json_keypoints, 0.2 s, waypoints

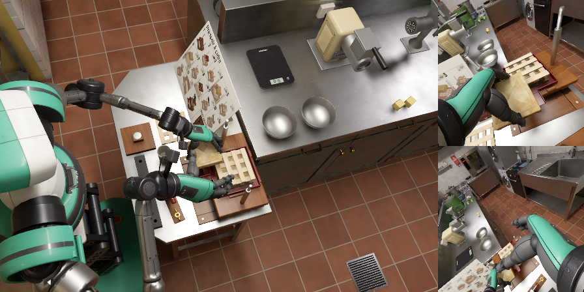R 451 -114 535, 55 62 -56, 65 -74 -18, 96, tips 15 -12 123, 21 106 124, 4 106 125, -13 107 122, -28 104 102. L 505 69 184, 1 -29 -96, -100 1 -1, 96, tips 15 12 123, 21 -107 124, 4 -107 125, -12 -107 122, -28 -102 103. Base. Camera 287 -432 1424, 20 37 -90, 95 -30 9
{"right": {"points": [384.8, -188.3, 602.1, 413.5, -71.0, 545.6, 488.7, -156.8, 524.9], "thumb": [15.0, -12.0, 123.1], "index": [21.1, 105.6, 124.2], "middle": [4.0, 106.3, 125.3], "ring": [-12.5, 106.7, 121.6], "little": [-28.1, 104.3, 102.2]}, "left": {"points": [504.1, 103.6, 298.4, 447.2, 69.2, 182.9, 563.2, 68.2, 184.4], "thumb": [15.1, 12.4, 122.6], "index": [21.3, -107.1, 123.7], "middle": [4.0, -107.1, 124.5], "ring": [-12.1, -107.1, 121.9], "little": [-27.9, -102.1, 103.5]}, "base": [0.0, 0.0, 0.000]}

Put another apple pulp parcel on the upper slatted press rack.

{"right": {"points": [383.4, -187.8, 602.3, 412.2, -70.5, 545.9, 487.4, -156.3, 525.2]}, "left": {"points": [580.5, 48.5, 298.2, 527.0, 12.1, 183.2, 636.6, 13.4, 184.1], "thumb": [12.2, -17.1, 125.8], "index": [20.9, -89.7, 128.2], "middle": [4.6, -96.9, 125.6], "ring": [-11.4, -101.8, 122.9], "little": [-28.3, -101.3, 103.8]}, "base": [0.3, -0.2, 0.000]}
